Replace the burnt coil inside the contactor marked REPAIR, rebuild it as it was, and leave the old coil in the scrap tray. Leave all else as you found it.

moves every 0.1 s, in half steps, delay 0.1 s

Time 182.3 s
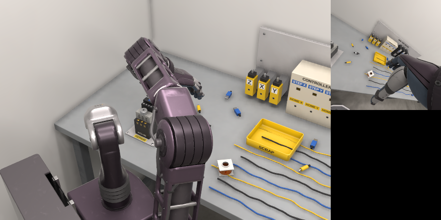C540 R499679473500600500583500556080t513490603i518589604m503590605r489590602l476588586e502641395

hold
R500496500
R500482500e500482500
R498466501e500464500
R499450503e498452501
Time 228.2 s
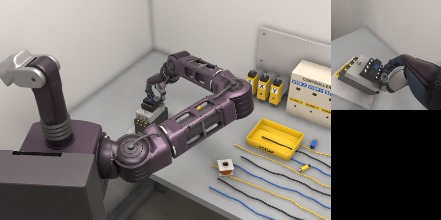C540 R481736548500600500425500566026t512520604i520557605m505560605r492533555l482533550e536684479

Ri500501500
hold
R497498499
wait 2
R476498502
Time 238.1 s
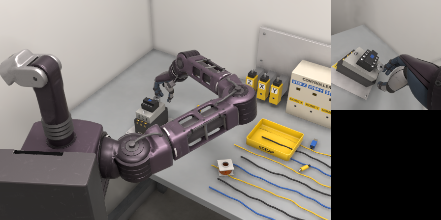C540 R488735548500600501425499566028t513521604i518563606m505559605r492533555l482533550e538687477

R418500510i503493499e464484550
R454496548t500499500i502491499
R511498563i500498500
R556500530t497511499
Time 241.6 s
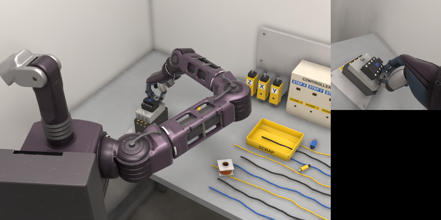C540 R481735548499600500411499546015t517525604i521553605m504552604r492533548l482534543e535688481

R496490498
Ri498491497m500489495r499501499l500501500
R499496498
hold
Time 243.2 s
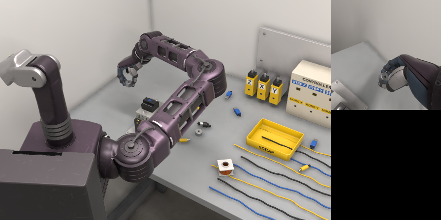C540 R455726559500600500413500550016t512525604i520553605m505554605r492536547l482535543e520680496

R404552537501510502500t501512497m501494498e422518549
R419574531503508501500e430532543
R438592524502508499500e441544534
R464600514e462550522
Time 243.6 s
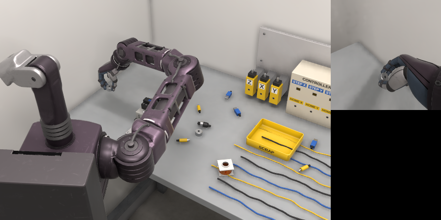C540 R438738566500600500416500554016t512525604i520553605m506555605r492536547l482535543e505683507

R482598506503506501500e481546511
R495578499
R498554497
R499536498500500500500
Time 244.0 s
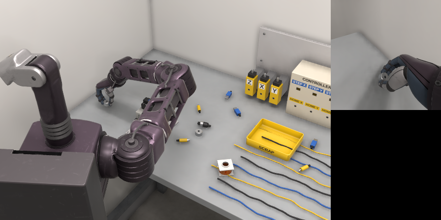C540 R435755568500600501418500557016t512525604i521553605m506555605r492536547l482535543e499692510

R499524498
R499512498
R499504498
hold
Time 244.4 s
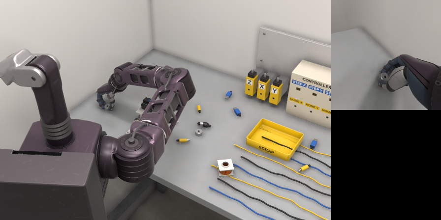C540 R435759568500600501418499557016t512525604i521553605m506555605r492536547l482535543e499696510

hold
R499500498t501506498i499498499m500497499
Rt501500500i500499500m500499500
R499498498t500498500i500502500m500502500
R499494498t500496500i500504500m500504500
R499476498t500490500i500511500m500511500r500500501l500500501
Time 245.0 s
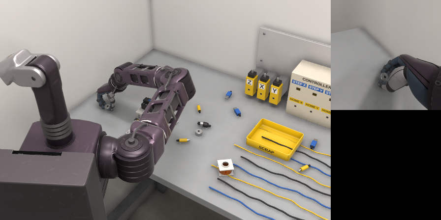C540 R435759568500600500418500557020t513523604i521554605m506556605r492536547l482535543e499696510

R497454499t500478500i500523500m500522500r500500503l500498504
R499424498t500474500i500526500m500526500r500499504l500499503
R503402494m500518500r500497504l501498504e513440490
R517390486i499509500r500498505l501499503
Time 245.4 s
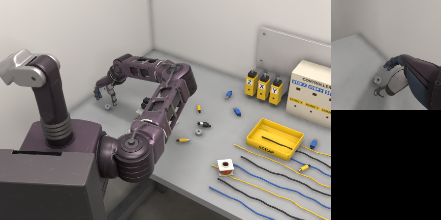C540 R435746568500600501418499557072t513497605i521582605m506582606r492535551l482534546e501688509

R532396475l501499503
R552410463
R570430453r500500502l500500501
R584448445l500500501e583470440
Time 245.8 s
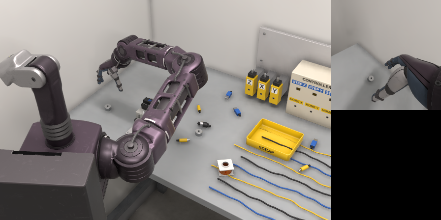C540 R443729563500600501418499557078t513494604i520584606m506584606r492534554l482533549e508680505

R591464438
R595478436497500499500
R593490437
R587496443
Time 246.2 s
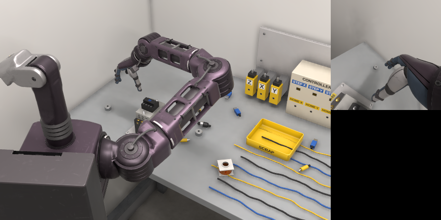C540 R461722551500600501418499557078t513494604i520584606m506584606r492534556l482533550e524676492

R577500449
R556500461e538508450
R534500476
R515500487
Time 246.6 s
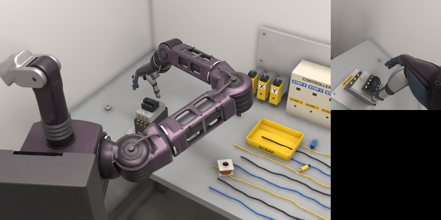C540 R475722541500600500418499557078t513494604i520584606m506584605r492534556l482533550e536679477

hold
hold
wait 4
R498500501
hold
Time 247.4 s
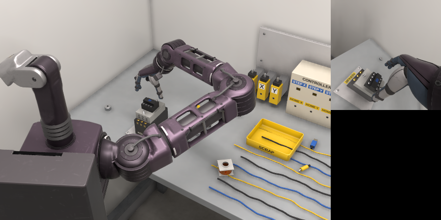C540 R476722540500600500418500557078t513494604i520584606m506584605r492534556l482533550e537679477

R497500499
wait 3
Rt500499500i499502500m499501500r500499504l500500501
Rt500498500i499503499m499503500r499500519l501498511
Rt500497499i498504499m498505500r498520541l499508532
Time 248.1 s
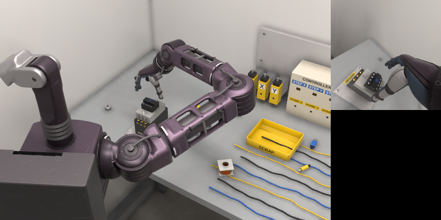C540 R476722540500600500418500557079t512493604i519586605m505585606r492533558l482533551e537679477

Rt500497499r498548542l496535539
Rr499550527l492552525
Rr500535507l495544506
Rr500518498l499524495
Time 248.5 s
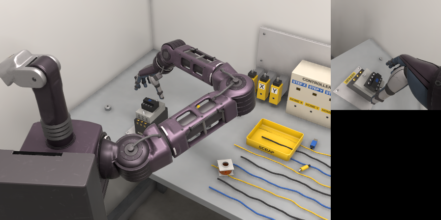C540 R476722540500600500418500557080t512490603i518589604m504589606r490581604l476577590e537679477

Rm500501500r500509498
R497510499t500506502i500499501m499500500r500500499l500502499
R497528499t500513503i500496501m500498500
R499548498t500506502i500499501m500499500
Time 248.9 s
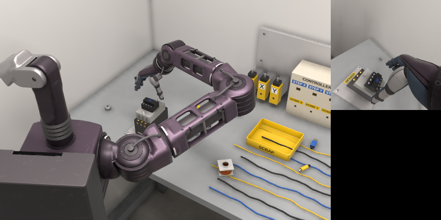C540 R476724540500600500418500557080t513492604i518588605m503589606r490587602l477585587e537680477

R499564498t500510501i500496501m500497500
R499564498t500496499i500498500m500497500
R497552499t500502500i500497501m500499500
R497536499t500509501i500496501m500498500e499508503
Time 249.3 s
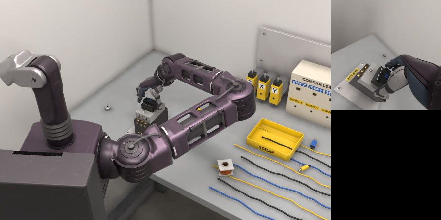C540 R476737540500600500418500557072t513498605i518581607m503586606r490585602l476585588e537685478

R496526498t500496499i500503499
R498516497
R499508498t500490498i500505498
hold
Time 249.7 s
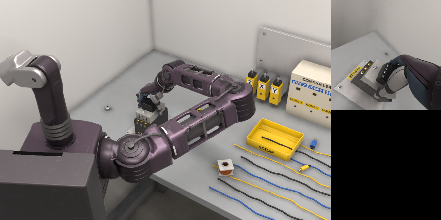C540 R476741540500600500418500557074t512496605i517581607m503585605r490585602l476585588e537686478

hold
hold
Rt500513500i500495499m500489500r500489500l501493503
hold
Rt500512500i500495499m500489500r500489500l500493503
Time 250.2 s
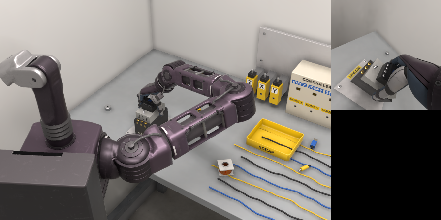C540 R476741540500600500418500557061t512503605i517577606m503577606r490577602l477580590e537686478

Rt500504500i500493499r500496500l500491502
Rt500501500i500501500m500500499r500497500l500495501
Rt500509500i500499500m500499500r499500500
Rt500518498i500497500m500497499r500499500
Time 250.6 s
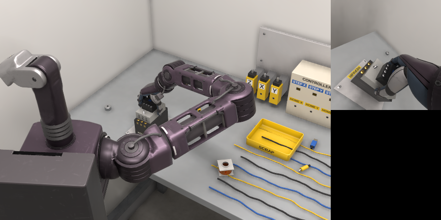C540 R476741540500600500418500557057t513505605i517574606m503574605r490573602l477573592e537686478

Rt501522497i500492500m500495499r500497500
R497490499m500494499l500498501
R496476500t501520497i500491500m500492499l500497501
R496452500
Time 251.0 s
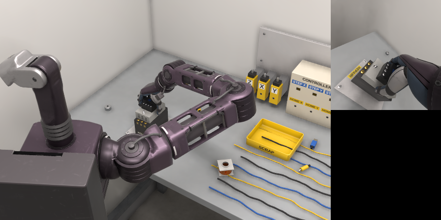C540 R476740540500600500418500557053t513508604i517574606m503574605r490574602l477573592e537686478

R495428499l500498500
R487424517l500499500
R469436546
R452460576e444476567
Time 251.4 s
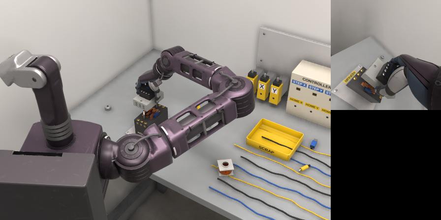C540 R475727542500600500418500557053t514508604i517574606m503573605r489573602l477572592e537682478

R441482594e428482579
R436496601e416494583
R436504601t498520497l501498500e410508580
R439516598e405520576
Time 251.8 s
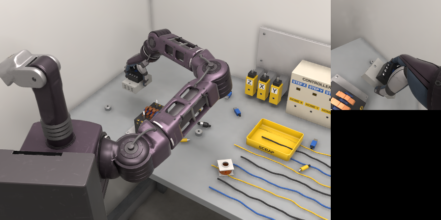C540 R464724561500600499418500557053t514508604i517574606m503573605r489573602l477572592e523679493

R442534591e403532568
R452560576
R465586552
R484604528
